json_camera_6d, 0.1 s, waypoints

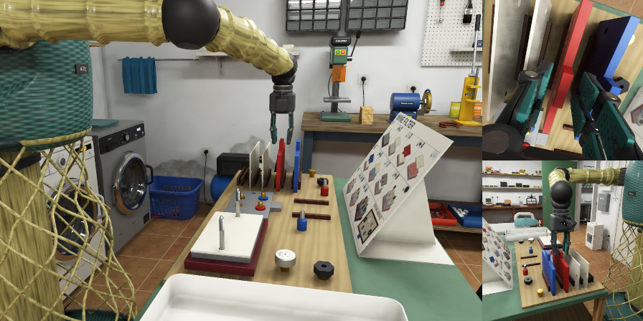R 135 -76 1159, 1 96 26, 98 5 -19, 35. Base. Camera 1266, 0 -96 -27
{"arm": {"position": [0.135, -0.076, 1.159], "rotation": [0.198, -0.259, 0.946, 0.980, 0.045, -0.192], "gripper": 0.035}, "base": [0.000, 0.000, 0.000]}

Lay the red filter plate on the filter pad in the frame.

{"arm": {"position": [0.136, -0.068, 1.161], "rotation": [0.190, -0.264, 0.946, 0.982, 0.031, -0.189], "gripper": 0.035}, "base": [0.000, 0.000, 0.000]}
